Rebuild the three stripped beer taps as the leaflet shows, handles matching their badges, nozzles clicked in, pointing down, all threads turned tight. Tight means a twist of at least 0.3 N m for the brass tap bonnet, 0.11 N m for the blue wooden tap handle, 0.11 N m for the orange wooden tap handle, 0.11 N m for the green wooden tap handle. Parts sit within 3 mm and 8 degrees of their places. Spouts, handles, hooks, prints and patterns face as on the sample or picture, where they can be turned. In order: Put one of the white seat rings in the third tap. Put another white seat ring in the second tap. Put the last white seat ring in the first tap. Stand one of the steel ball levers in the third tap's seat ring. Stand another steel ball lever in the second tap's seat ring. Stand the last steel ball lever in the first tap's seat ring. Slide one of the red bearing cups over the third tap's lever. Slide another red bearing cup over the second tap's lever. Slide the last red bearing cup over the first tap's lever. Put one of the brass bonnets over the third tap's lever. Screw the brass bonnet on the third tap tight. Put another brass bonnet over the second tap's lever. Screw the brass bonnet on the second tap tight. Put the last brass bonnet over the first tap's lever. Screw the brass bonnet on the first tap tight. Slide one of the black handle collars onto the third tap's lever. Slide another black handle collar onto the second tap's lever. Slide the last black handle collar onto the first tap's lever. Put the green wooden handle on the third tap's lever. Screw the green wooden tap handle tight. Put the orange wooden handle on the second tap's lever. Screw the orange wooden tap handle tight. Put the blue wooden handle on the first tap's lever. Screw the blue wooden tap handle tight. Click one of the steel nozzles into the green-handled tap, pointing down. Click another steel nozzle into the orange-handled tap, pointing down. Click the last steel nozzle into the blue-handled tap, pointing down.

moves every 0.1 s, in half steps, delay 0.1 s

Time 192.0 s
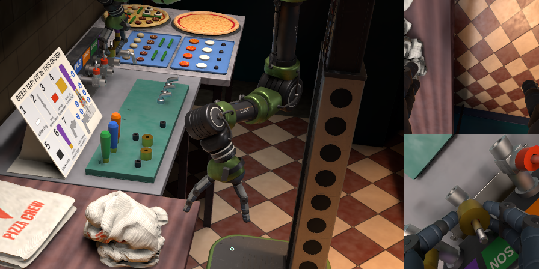C530 R425715781481597488417477449030t500476645i512523646m488523646e500633750 L521721545488598485599510487126t500575645i512426647m488426647e564674623

R503498495500628500500
R503498495500628500500
R500496494498628501500
R500498494498628501500
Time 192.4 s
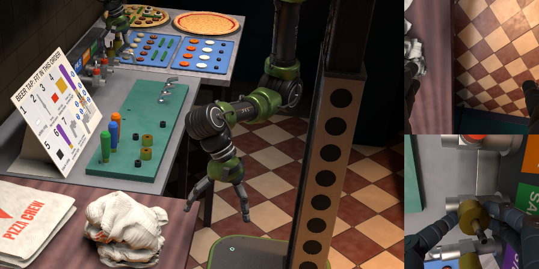C530 R425715780478597505405478520029t500476645i512523646m488523646e497629752 L521721545488598485599510487126t500575645i512426647m488426647e564674623

R499498496499628503500
R499498496501628502500
R499498496501630502500
R497498497500630500500
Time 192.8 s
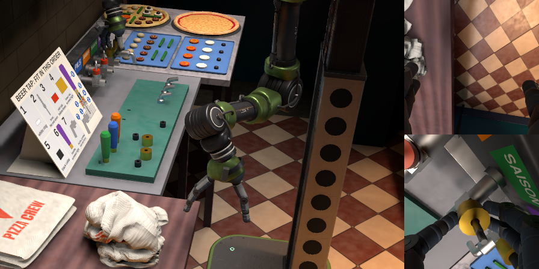C530 R425715780487597519445477580029t500476645i512522646m488523646e500632753 L521721545488598485599510487126t500575645i512426647m488426647e564674623

R497498499500628500500
R497498499500628500500
R496498501501628502500
R498498501501622502500
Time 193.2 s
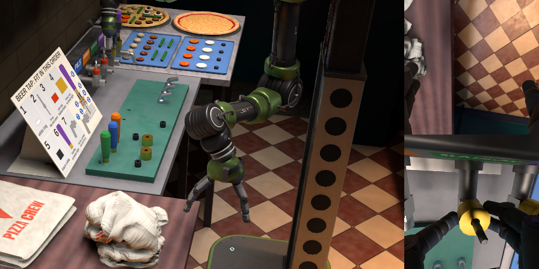C530 R425715780505597522517477596029t500476645i512523646m488523646e503637752 L521721545488598485599510487126t500575645i512426647m488426647e564674623

R498498501501586502500
hold
R502498499501514502500
hold
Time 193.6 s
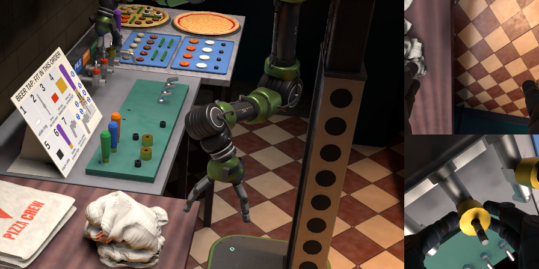C530 R424715780514597518559478578029t500476645i512523646m488523646e506640751 L521721545488598485599510487126t500575645i512426647m488426647e564674623

hold
hold
R502498499500498500500t500510497i500492498m500491498
Rt500504499i500497499m500497499
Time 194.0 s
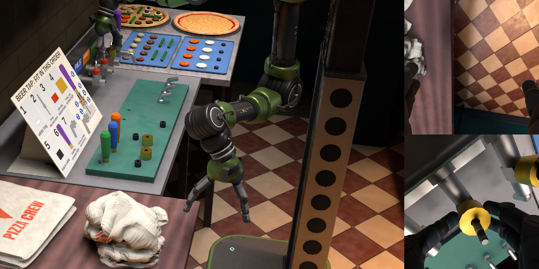C530 R424715780513598518559478578029t500476645i512523646m488523646e506641751 L521721545488598485599510487126t500575645i512426647m488426647e564674623

R502498499500498500500t500499500i500501500m500501500
R502498499500490500500t500498500i500502500m500502500
R504498499502454499500t500497500i500503500m500503500
R506498498502414499500
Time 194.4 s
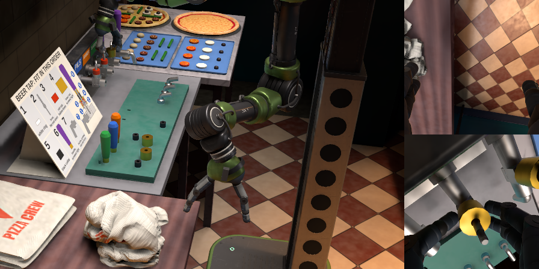C530 R424715780512597519553478582034t500474645i512525646m488526647e505640751 L521721545488598485599510487126t500575645i512426647m488426647e564674623

R508498498500386500500t500498500
R510498497500376500500i500501500
R508496499499372498500t500499500i500501500m500501500
R510498499499372498500i500501500
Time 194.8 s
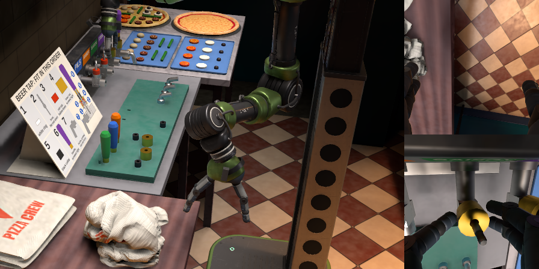C530 R425715780496597523487477596038t500472645i512527646m488527647e502636752 L521721545488598485599510487126t500575645i512426647m488426647e564674623

R506496500499372498500t500499500i500501500
R508498499497372499500
R507496502500372500500
R507496502500372500500
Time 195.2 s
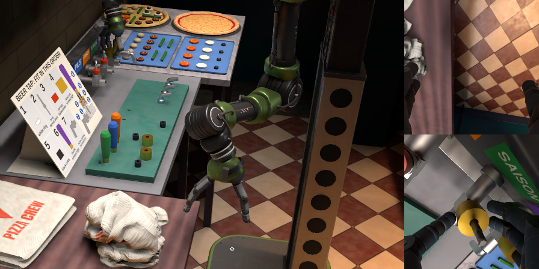C530 R425715780482597514424477560039t500471645i512528646m488528647e498630753 L521721545488598485599510487126t500575645i512426647m488426647e564674623

R507498502500372500500
R505498503499370498500
R505498503499370498500
R503498501500372500500
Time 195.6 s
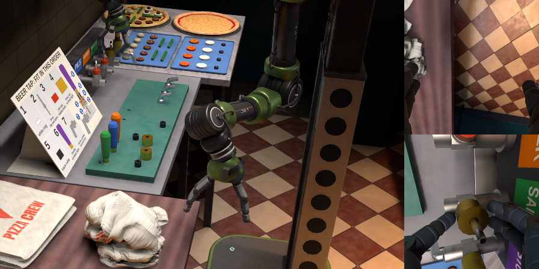C530 R425715781477597497403477490039t500471645i512528646m488528647e498630751 L521721545488598485599510487126t500575645i512426647m488426647e564674623

R503498501500372500500
R501496502502372499500
R501496502502372499500
R501498502500372500500
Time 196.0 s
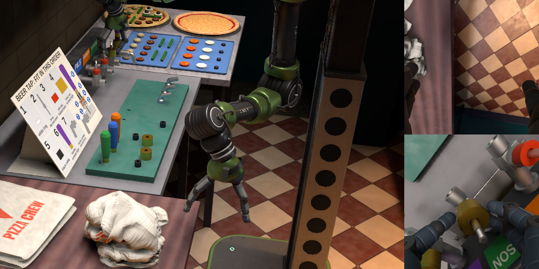C530 R425715781486597482437477426039t500471645i512528646m488528647e501635749 L521721545488598485599510487126t500575645i512426647m488426647e564674623

R501500502500372500500
R498498501501372502500
R498498501501372502500
R497498499501372502500
